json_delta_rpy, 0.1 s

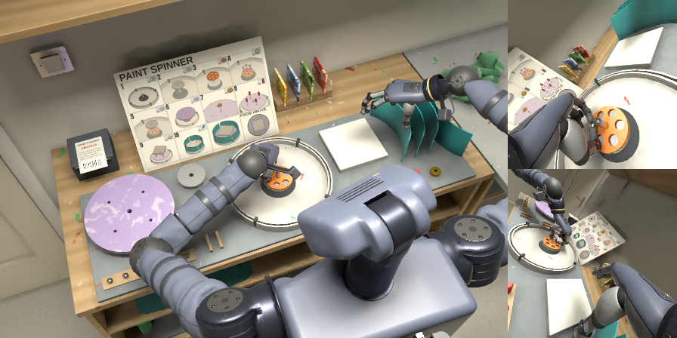R 541 -322 179, 15 20 -97, 57 78 25, 96, tips 15 -12 123, 24 105 124, 6 106 125, -10 40 66, -21 39 60. L 553 -3 53, 6 -4 -100, -84 54 -8, 4, tips 18 -33 106, 19 -59 108, 6 -45 63, -10 -43 56, -22 -42 51. Base. Camera -208 246 1199, 56 -15 -82, -30 -95 -3

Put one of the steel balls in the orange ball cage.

{"left": {"position": {"x": 0.0, "y": 0.4, "z": -0.2}, "grip": 0.00}}
